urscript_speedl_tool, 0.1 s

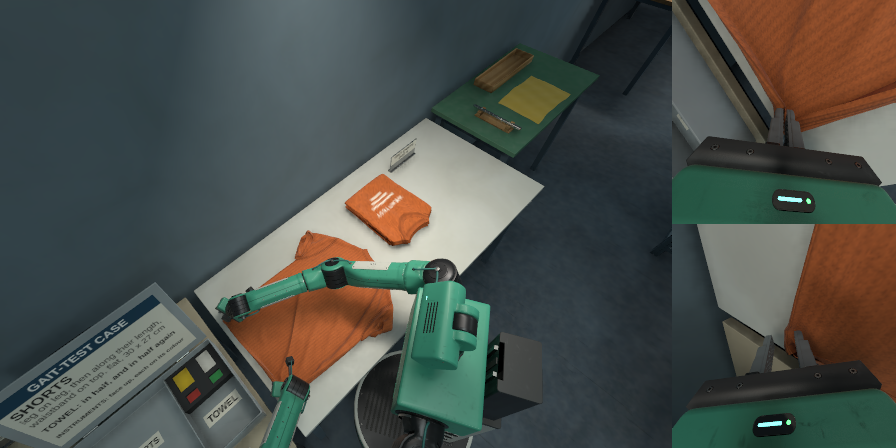R -515 1412 535, -54 82 18, 76 56 -32, 31. L -251 1409 238, -35 92 14, 93 36 -2, 4. Base. Camera 2240, -3 82 56, 100 4 0

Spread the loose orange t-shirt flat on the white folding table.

speedl(in_tool([0.000, -0.011, -0.032, 0.00, 0.00, 0.00]), a=5) # right
rq_move(184) # right
speedl(in_tool([0.000, 0.000, 0.000, 0.00, 0.00, 0.00]), a=5) # left
rq_move(255) # left
set_base([0.000, 0.000, 0.00])
